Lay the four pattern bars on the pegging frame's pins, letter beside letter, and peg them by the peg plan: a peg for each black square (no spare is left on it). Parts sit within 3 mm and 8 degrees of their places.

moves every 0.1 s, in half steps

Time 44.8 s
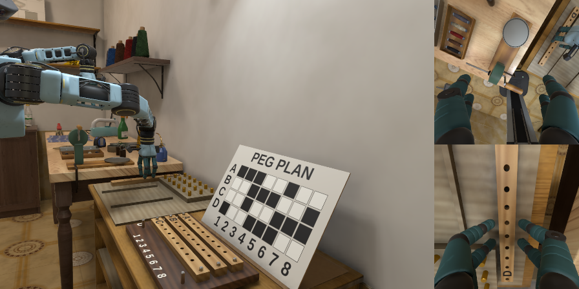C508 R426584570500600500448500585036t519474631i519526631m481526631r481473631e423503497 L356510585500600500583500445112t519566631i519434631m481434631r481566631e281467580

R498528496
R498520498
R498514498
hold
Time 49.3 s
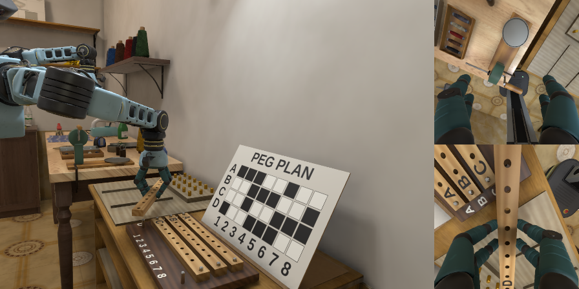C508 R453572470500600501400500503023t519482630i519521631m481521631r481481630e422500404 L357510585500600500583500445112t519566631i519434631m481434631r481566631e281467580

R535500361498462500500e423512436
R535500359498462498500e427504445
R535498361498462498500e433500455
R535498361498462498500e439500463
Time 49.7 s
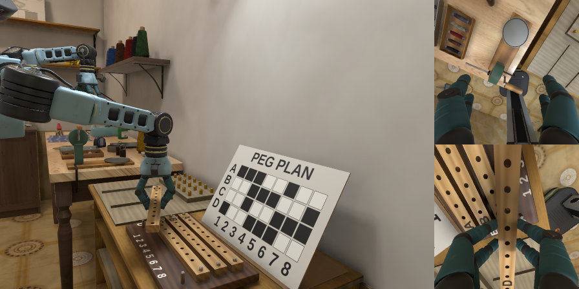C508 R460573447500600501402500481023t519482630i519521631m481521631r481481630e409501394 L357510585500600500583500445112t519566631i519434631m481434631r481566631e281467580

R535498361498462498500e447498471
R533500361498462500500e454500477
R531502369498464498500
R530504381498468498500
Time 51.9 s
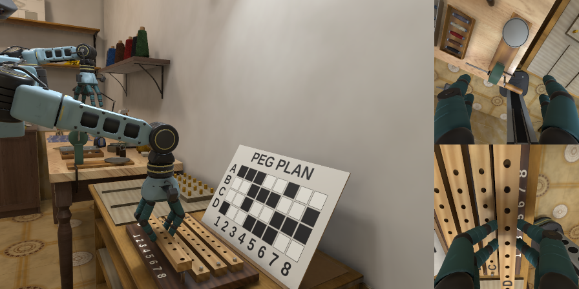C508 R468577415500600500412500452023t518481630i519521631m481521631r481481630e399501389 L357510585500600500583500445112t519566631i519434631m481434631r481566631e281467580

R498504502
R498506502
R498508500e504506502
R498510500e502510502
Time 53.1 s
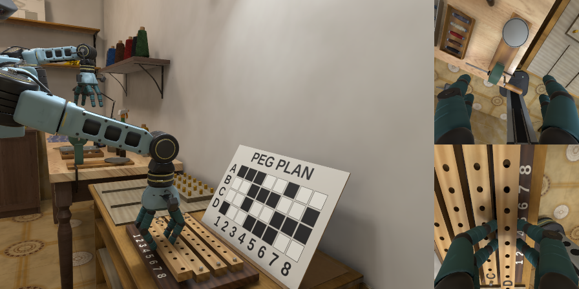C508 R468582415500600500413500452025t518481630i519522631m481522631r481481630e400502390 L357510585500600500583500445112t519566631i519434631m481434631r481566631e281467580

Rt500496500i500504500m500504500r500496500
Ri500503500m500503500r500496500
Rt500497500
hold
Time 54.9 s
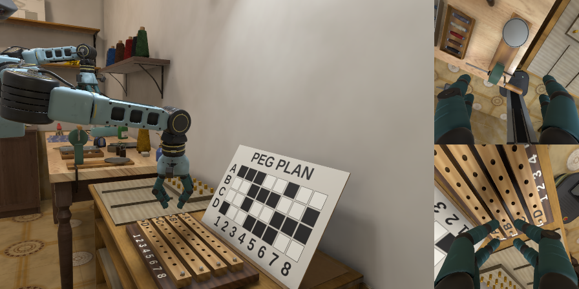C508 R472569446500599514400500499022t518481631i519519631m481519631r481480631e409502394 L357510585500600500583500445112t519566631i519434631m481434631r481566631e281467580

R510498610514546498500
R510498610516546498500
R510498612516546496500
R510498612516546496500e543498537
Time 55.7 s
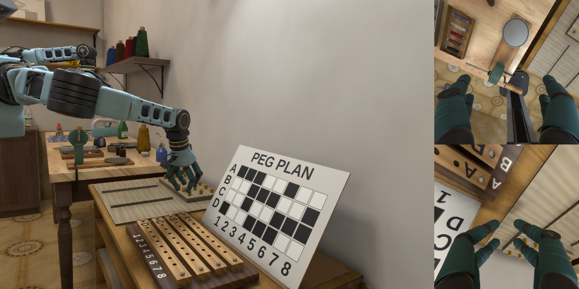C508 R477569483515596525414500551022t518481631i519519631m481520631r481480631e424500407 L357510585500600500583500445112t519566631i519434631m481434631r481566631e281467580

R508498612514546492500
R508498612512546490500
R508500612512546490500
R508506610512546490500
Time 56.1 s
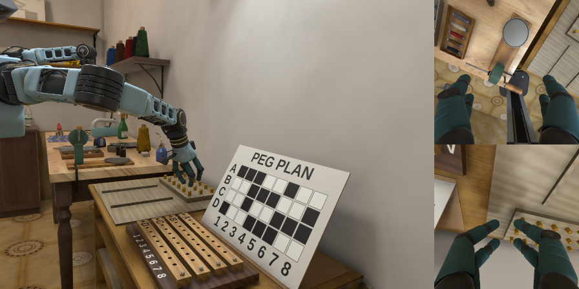C508 R479569502526593526430500572022t518481631i519519631m481520631r481480631e433497419 L357510585500600500583500445112t519566631i519434631m481434631r481566631e281467580

R508512604510544488500
R506522584508538490500
R503528558506528492500
R501528530504518494500
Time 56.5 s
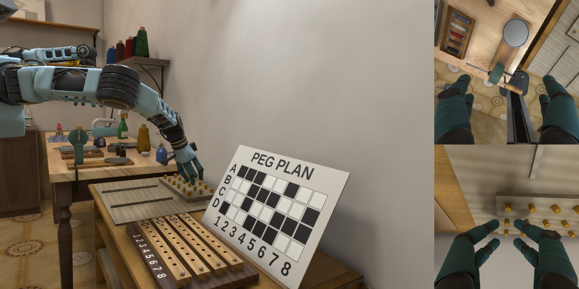C508 R481573515536591523447500585022t518481631i519519631m481520631r481480631e439495434 L357510585500600500583500445112t519566631i519434631m481434631r481566631e281467580

R498524512
R498514502
R498508500
R498504498
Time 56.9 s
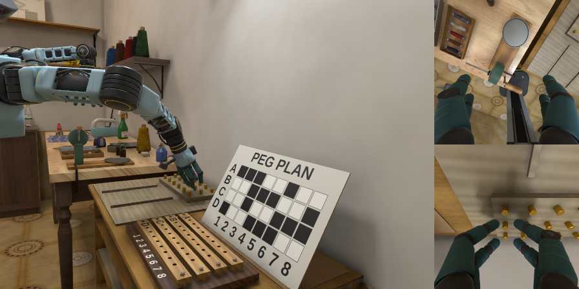C508 R481576516538590522449500586022t518481631i519519631m481520631r481480631e439496436 L357510585500600500583500445112t519566631i519434631m481434631r481566631e281467580

hold
hold
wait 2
R496508496
R494520494
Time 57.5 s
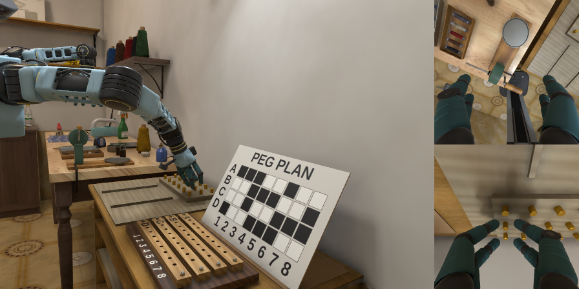C508 R481576516538590522449500586022t518481631i519519631m481520631r481480631e439496436 L357510585500600500583500445112t519566631i519434631m481434631r481566631e281467580

R494528492
R494530494
R496526496
R496518498
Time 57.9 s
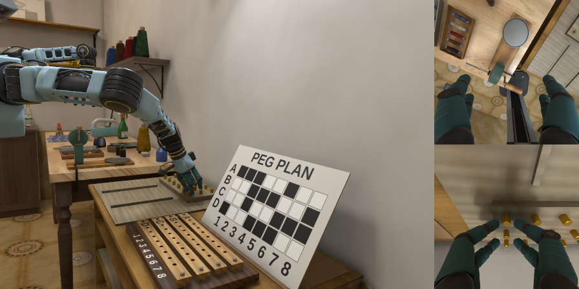C508 R480581515538590522449500586022t518481631i519519631m481520631r481480631e440497437 L357510585500600500583500445112t519566631i519434631m481434631r481566631e281467580

R498510498
hold
hold
Rt500505500i500495500m500495500r500505500
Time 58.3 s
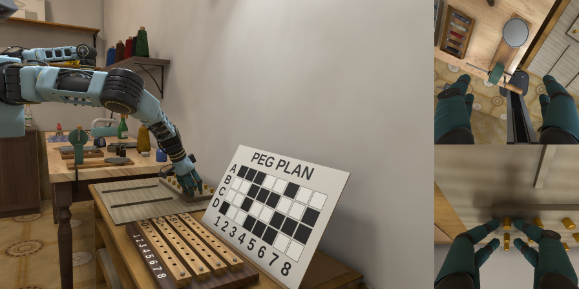C508 R480583515538590522449500586022t518481631i519519631m481520631r481480631e440497438 L357510585500600500583500445112t519566631i519434631m481434631r481566631e281467580

hold
Rt500506500i500495500m500495500r500505500
Rt501506500i500495500m500495500r500505500
Ri500495500m500495500r500505500
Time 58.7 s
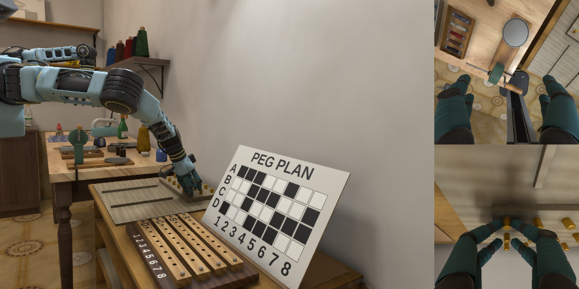C508 R480583515538590522449500586011t518487631i519515631m481514631r481486631e440497438 L357510585500600500583500445112t519566631i519434631m481434631r481566631e281467580

Rt500501499i500498499m500499499r500501499
Rt500505497i500491496m500493497r500507497
Rt500510495i500484493m500487494r500513494
Rt500509496i500487494m500490495r500510495
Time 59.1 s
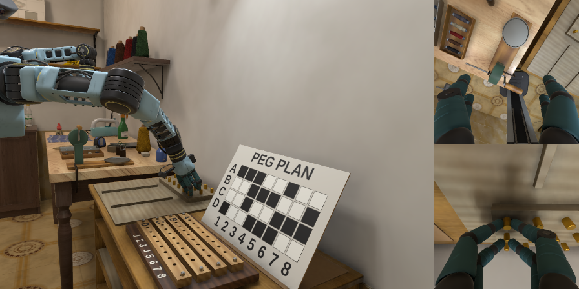C508 R480583515538590522449500586008t519489631i519513631m481507629r481492629e440497438 L357510585500600500583500445112t519566631i519434631m481434631r481566631e281467580

Rt500505498i500492497m500498499r500502499
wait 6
Rt500502500i500496499m500499500r500501500
Rt500501500i500500499m500499500r500501500
Rt500498500i500502500m500502500r500498500
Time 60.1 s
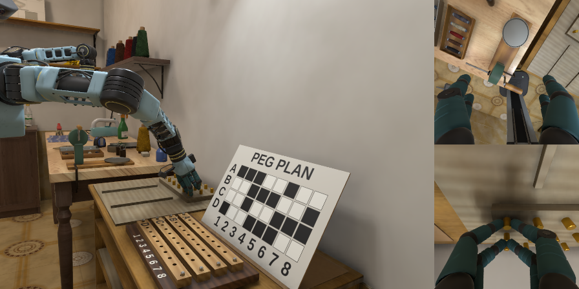C508 R480583515538590522449500586010t519488631i519514631m481507629r481493629e440497438 L357510585500600500583500445112t519566631i519434631m481434631r481566631e281467580

Rt500496500i500504500m500504500r500496500
Rm500504500r500496500
Rt500497500m500504500r500496500
Rt500498500m500505501r500495501
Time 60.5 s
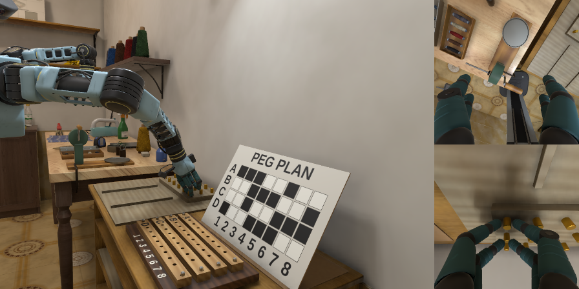C508 R480583515538590522449500586017t519484631i519517631m481511629r481489629e440497438 L357510585500600500583500445112t519566631i519434631m481434631r481566631e281467580

Rm500505502r500495502
R496498500t500499500m500505502r500495502
Rt500499500
R496498498t500505500i500495500m500497501r500503501
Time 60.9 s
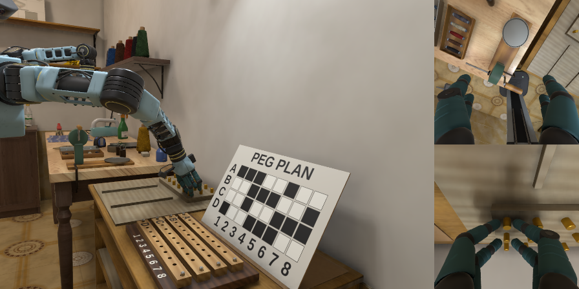C508 R480583515538590522449500586019t519483631i519518631m481516630r481484630e440497438 L357510585500600500583500445112t519566631i519434631m481434631r481566631e281467580

R496498498t500505500m500497501
Rt500505500i500495500m500496500
Rt500504500i500495500m500496500r500504500
Rt500504498i500493497m500493497r500506497
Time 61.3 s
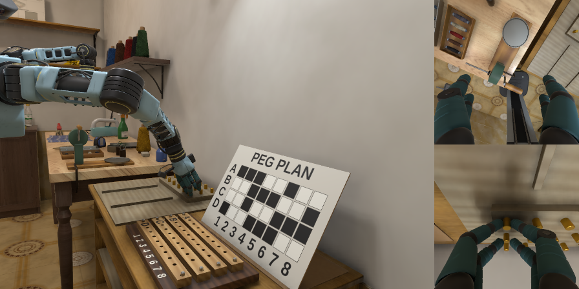C508 R480583515538590522449500586010t519487631i519514632m481512631r481488631e440497438 L357510585500600500583500445112t519566631i519434631m481434631r481566631e281467580

Rt500509496i500486494m500487494r500513494
Rt500512494i500481490m500484491r500516491
Rt500507497i500488495m500493497r500507497
Rt500504499i500493497m500499500r500501500
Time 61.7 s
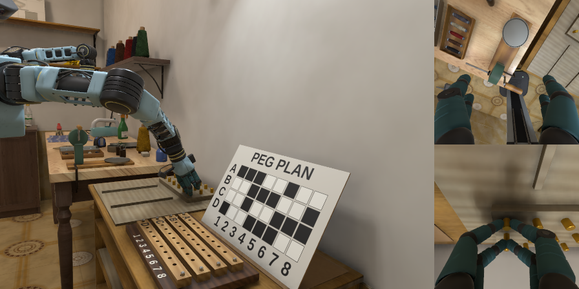C508 R480583515538590522449500586007t519489630i519512631m481506628r481494628e440497438 L357510585500600500583500445112t519566631i519434631m481434631r481566631e281467580

hold
hold
Rt500505498
hold
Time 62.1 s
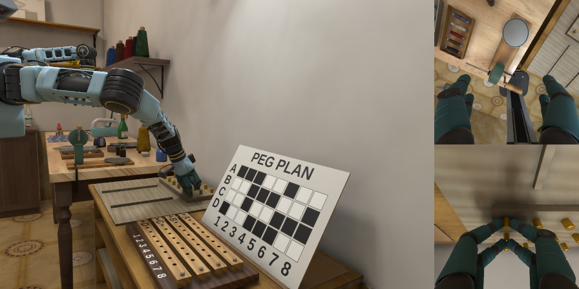C508 R480583515538590522449500586008t519488631i519512631m481507629r481493629e440497438 L357510585500600500583500445112t519566631i519434631m481434631r481566631e281467580

hold
hold
Rt500502499i500496498m500499499r500501499
Rt500499500i500499500m500499500r500501500
Rt500498500i500502500m500502500r500498500
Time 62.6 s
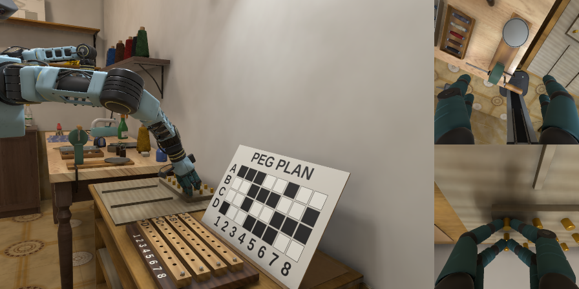C508 R480583515538590522449500586009t519487631i519513631m481507629r481493629e440497438 L357510585500600500583500445112t519566631i519434631m481434631r481566631e281467580

Rt500496500i500504500m500504500r500496500
Rt500496500i500504500m500505500r500495500
Rt500497500m500505500r500495500
Rm500506501r500495501
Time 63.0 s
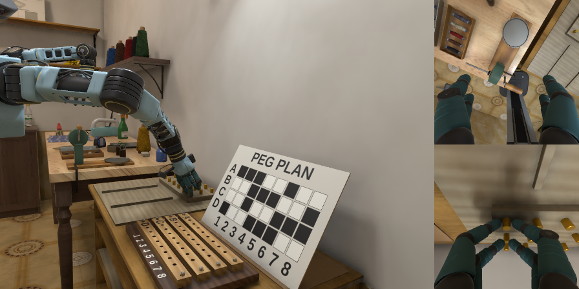C508 R480583515538590522449500586017t519483631i519517631m481511629r481488629e440497438 L357510585500600500583500445112t519566631i519434631m481434631r481566631e281467580

Rt500499500m500505502r500495502
R498498500m500504502r500496502
R500498500m500503501r500497501
Rt500504500i500495500m500497501r500503501
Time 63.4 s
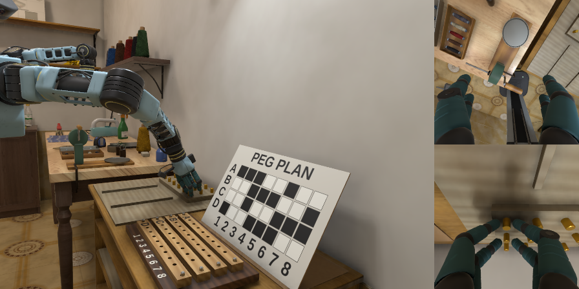C508 R480583515538590522449500586019t519482631i519517631m481516631r481484631e440497438 L357510585500600500583500445112t519566631i519434631m481434631r481566631e281467580

hold
Rt500504500m500496500r500504500
Rt500504500i500495500m500495500r500504500
Rt500502500i500497499m500496499r500504499
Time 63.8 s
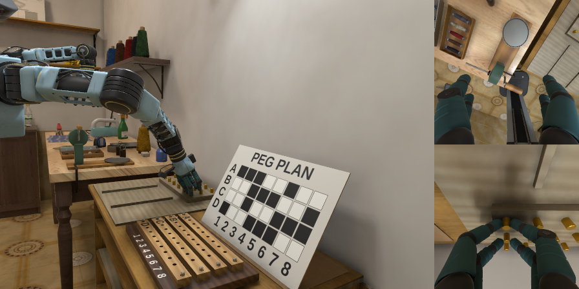C508 R480583515538590522449500586011t519486631i519513631m481512631r481488631e440497438 L357510585500600500583500445112t519566631i519434631m481434631r481566631e281467580

R498498500t500506498i500490496m500490496r500510496
Rt500510495i500483492m500485492r500516492
Rm500487493r500513493
Rt500505498i500491496m500496498r500504498
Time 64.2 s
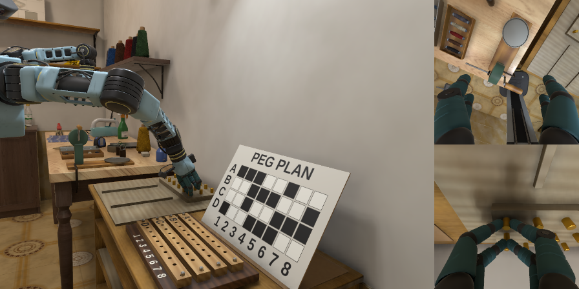C508 R480583515538590522449500586007t519488630i519512631m481506628r481494629e440497438 L357510585500600500583500445112t519566631i519434631m481434631r481566631e281467580

Rt500503499i500493497m500498499r500502499
hold
Rm500498499
hold
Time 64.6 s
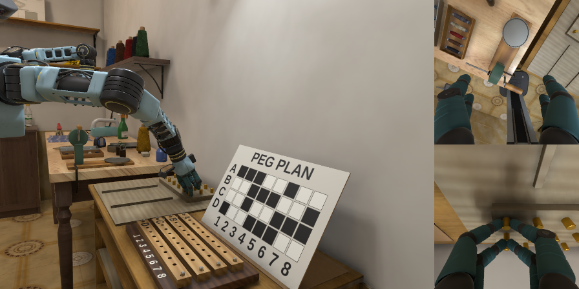C508 R480583515538590522449500586008t519487631i519512631m481507629r481494629e440497438 L357510585500600500583500445112t519566631i519434631m481434631r481566631e281467580

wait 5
Rt500502499i500496498m500499499r500501499
Rt500499500i500499500m500499500r500499500
Rt500498500i500502500m500502500r500498500
Rt500496500i500504500m500504500r500496500
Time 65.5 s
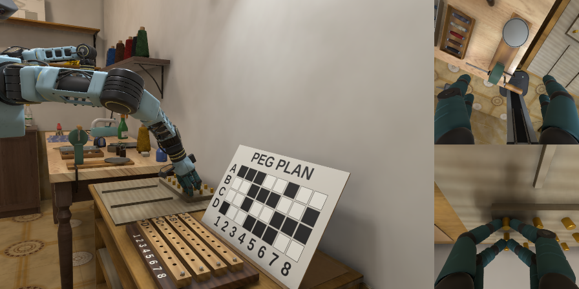C508 R480583515538590522449500586011t519486631i519513631m481507629r481492629e440497438 L357510585500600500583500445112t519566631i519434631m481434631r481566631e281467580

Rt500494500i500507500m500508501r500492501
Rt500496500m500509501r500491501
Rm500508502r500492502
Rm500506501
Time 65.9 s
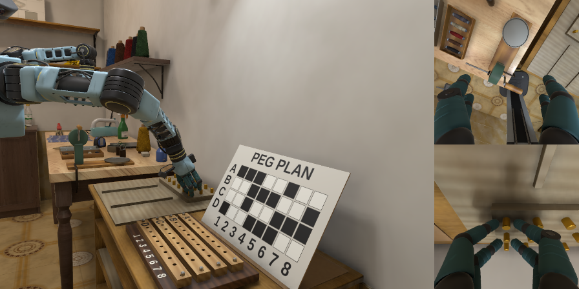C508 R480583515538590522449500586022t519481631i519519631m481516630r481484630e440497438 L357510585500600500583500445112t519566631i519434631m481434631r481566631e281467580

Rr500497501
hold
Rr500498500
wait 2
R498486500
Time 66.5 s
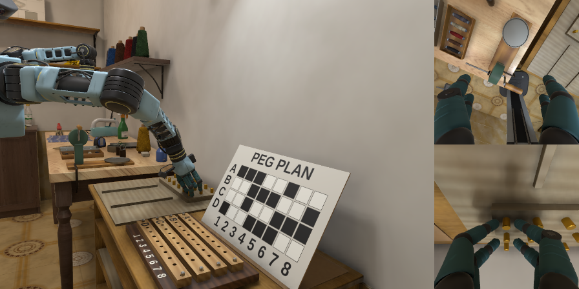C508 R480583515538590522449500586023t519481631i519520631m481519631r481481631e440497438 L357510585500600500583500445112t519566631i519434631m481434631r481566631e281467580

R498476500
R498470500
R498470498
R498476500500502500500
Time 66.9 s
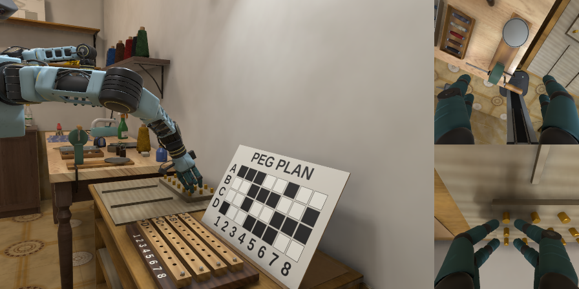C508 R480579515538590522449500586023t519481631i519520631m481519631r481480631e439497436 L357510585500600500583500445112t519566631i519434631m481434631r481566631e281467580

R498480500
R498486500
hold
hold
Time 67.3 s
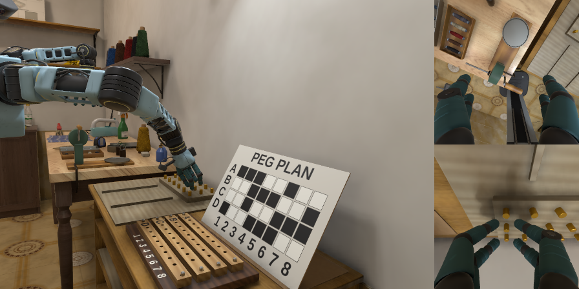C508 R480576515538590522449500586023t519481631i519520631m481519631r481480631e439496436 L357510585500600500583500445112t519566631i519434631m481434631r481566631e281467580

R498496500
hold
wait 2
R498508498
R498520498
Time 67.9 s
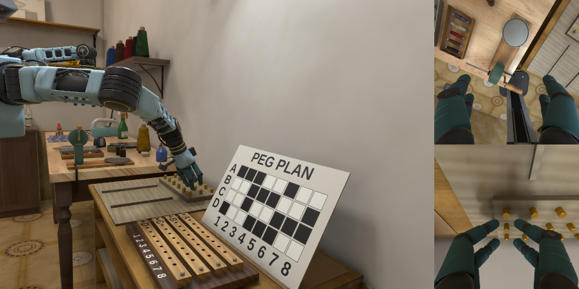C508 R481577515538590522449500586023t519481631i519520631m481519631r481480631e439496436 L357510585500600500583500445112t519566631i519434631m481434631r481566631e281467580

R498526498
R498526498
R496520498
R496516498
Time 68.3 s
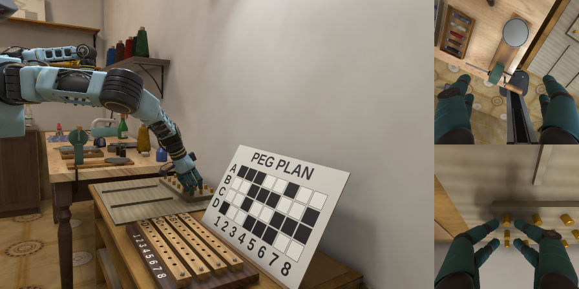C508 R481581515538590522449500586023t519481631i519520631m481519631r481480631e439497437 L357510585500600500583500445112t519566631i519434631m481434631r481566631e281467580

hold
hold
hold
Rt500504500i500496500m500496500r500504500
hold
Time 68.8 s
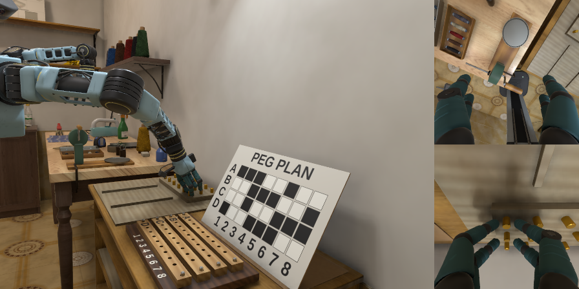C508 R480582515538590522449500586021t519481631i519519631m481519630r481481631e440498438 L357510585500600500583500445112t519566631i519434631m481434631r481566631e281467580

Rt500504500i500496500r500504500
Rt500504500i500496500m500496500r500504500
Rt500504500i500496500r500504500
Rt500504500i500496500m500496500r500504500
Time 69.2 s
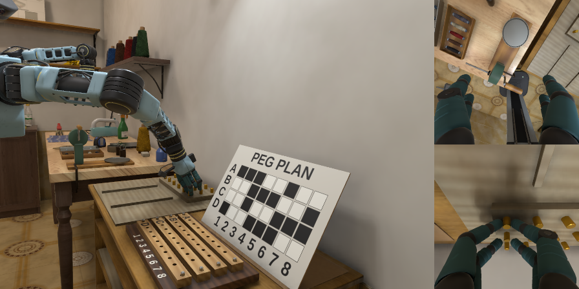C508 R480582515538590522449500586011t519487631i519514631m481514630r481486631e440498438 L357510585500600500583500445112t519566631i519434631m481434631r481566631e281467580

Rt500501500i500496500r500504500
Ri500499500m500501500r500501500
Rt500505498i500492497m500494498r500506498
Rt500510495i500485493m500487494r500513494
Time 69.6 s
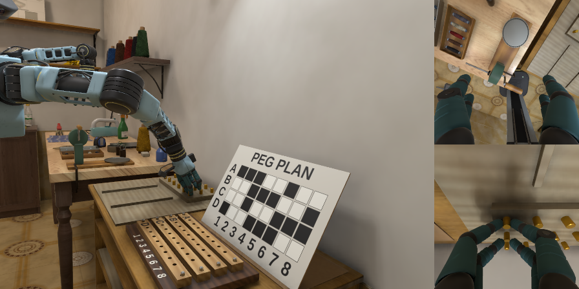C508 R480582515538590522449500586010t519487631i519513631m481512630r481489630e440498438 L357510585500600500583500445112t519566631i519434631m481434631r481566631e281467580

Rt500513494i500481491m500483492r500517492
Rr500513493
Ri500481491
hold
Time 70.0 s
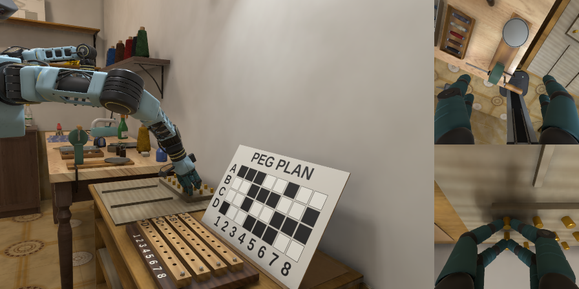C508 R480582515538590522449500586007t519489630i519512631m481506628r481495628e440498438 L357510585500600500583500445112t519566631i519434631m481434631r481566631e281467580

hold
R498486500
R498474500
R498456498
R498442494500502500500
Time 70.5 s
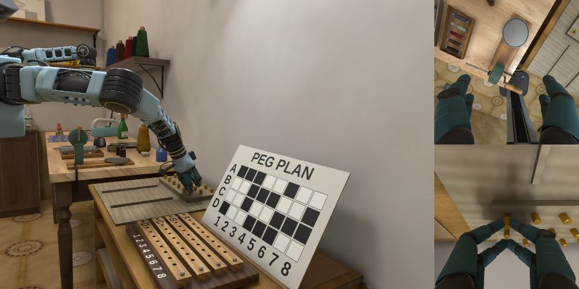C508 R480579515538590522449500586007t519489630i519512631m481506628r481495628e439497436 L357510585500600500583500445112t519566631i519434631m481434631r481566631e281467580

R499426474500514500500
R503422446500526500500
R506436412500536500500
R508458384500540500500
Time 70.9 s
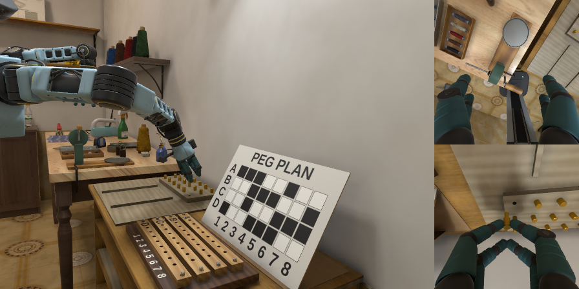C508 R481567508540590518459500591007t519489630i519512631m481506628r481495628e437496428 L357510585500600500583500445112t519566631i519434631m481434631r481566631e281467580

R509480368500544500500
R511492360500544500500
R511496358498546500500e446516419
R511498358498544500500e444520425
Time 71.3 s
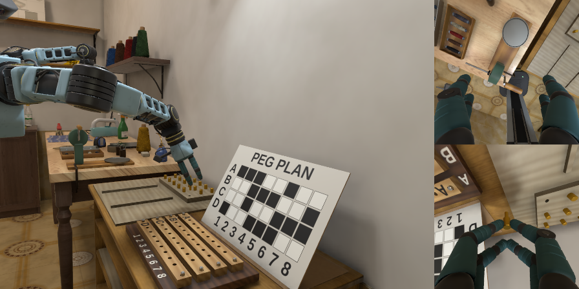C508 R483565485543590508483499599007t519489630i519512631m481506628r481495628e429497413 L357510585500600500583500445112t519566631i519434631m481434631r481566631e281467580

R509500358498546500500e441522429
R509502360498544500500
R509508366498544500500
R507514378500540500500
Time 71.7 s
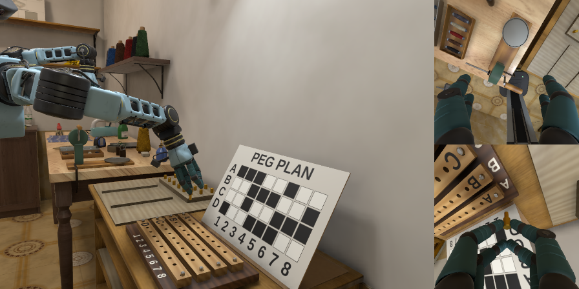C508 R485565465543590498505500600007t519489630i519512631m481506628r481495628e419500402 L357510585500600500583500445112t519566631i519434631m481434631r481566631e281467580

R506524410498530500500
R503532442498520500500
R499530474498512500500
R498524490
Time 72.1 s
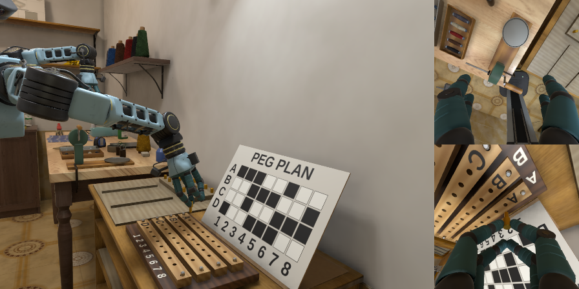C508 R486570450542590490522500598007t519489630i519512631m481506628r481495628e416501399 L357510585500600500583500445112t519566631i519434631m481434631r481566631e281467580

R498514496
R498508498500500498500
hold
hold
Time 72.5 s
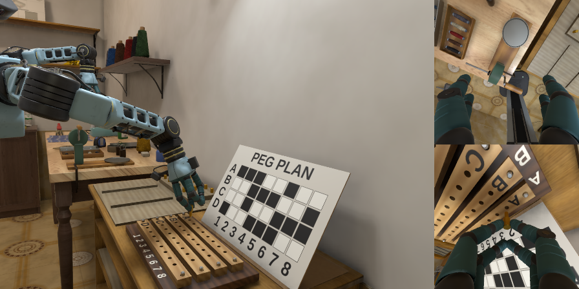C508 R487572450543590490523500597007t519489630i519512631m481506628r481495628e416500399 L357510585500600500583500445112t519566631i519434631m481434631r481566631e281467580

hold
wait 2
R496500500
R496502502
R494506502
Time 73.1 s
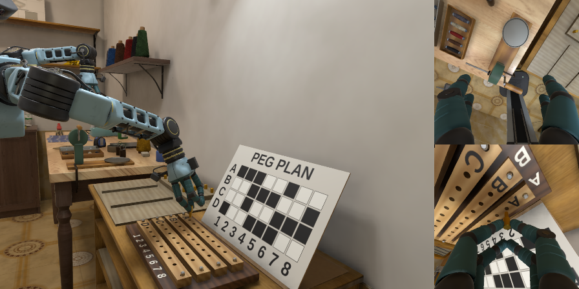C508 R486573450543590490523500597007t519489630i519512631m481506628r481495628e416500399 L357510585500600500583500445112t519566631i519434631m481434631r481566631e281467580

R496510502
R496512500
R498512500
R498512500
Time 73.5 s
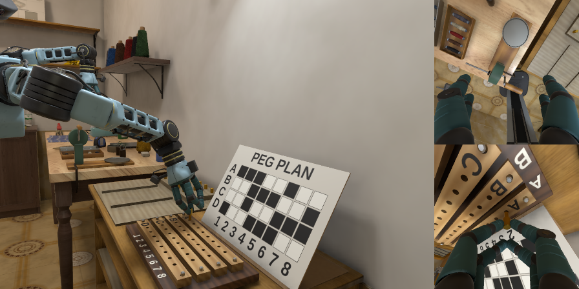C508 R486575450543590490523500597007t519489630i519512631m481506628r481495628e417500400 L357510585500600500583500445112t519566631i519434631m481434631r481566631e281467580

R498512500t500511496i500480490
R498512498
R498512500
R498512500
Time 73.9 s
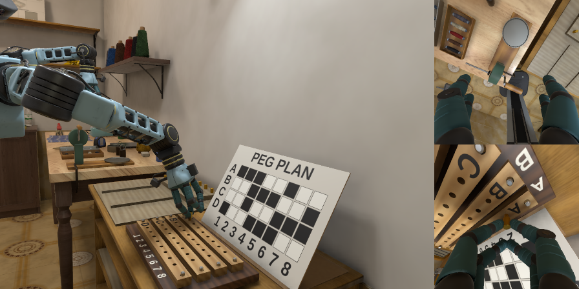C508 R486578450543590490523500597007t519489630i519512631m481506628r481495628e417500400 L357510585500600500583500445112t519566631i519434631m481434631r481566631e281467580

R498512500
R498510498t500506498i500490496m500494498r500506498
Rt500501500i500501500m500499500r500499500
R498502500t500498500i500502500m500502500r500498500
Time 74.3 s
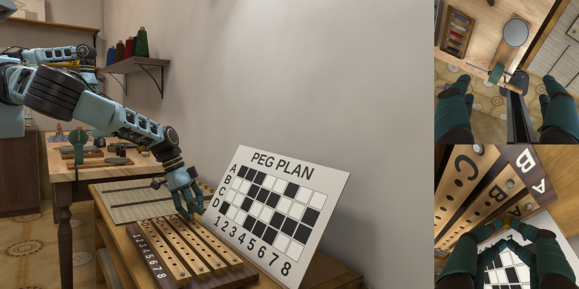C508 R486579450543590490523500597009t519488631i519513631m481507629r481493629e418500401 L356510585500600500583500445112t519566631i519434631m481434631r481566631e281467580

Rt500496500i500504500m500504500r500496500
R498500500t500493500i500506500m500508501r500492501
Rt500493500i500506500m500509502r500491502
Rt500496500i500504500m500508502r500491502
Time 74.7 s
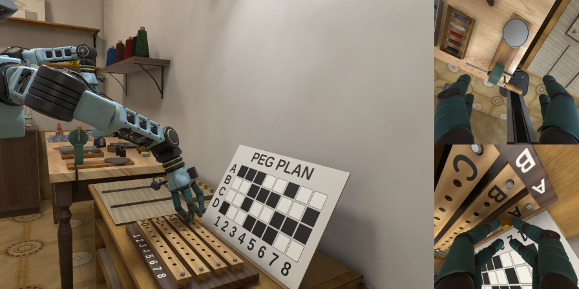C508 R486579450543590490523500597022t519481631i519519631m481514630r481486630e418500401 L357510585500600500583500445112t519566631i519434631m481434631r481566631e281467580

Rm500506501
Rm500504501r500496501
hold
hold
R498480500r500499500e494510496
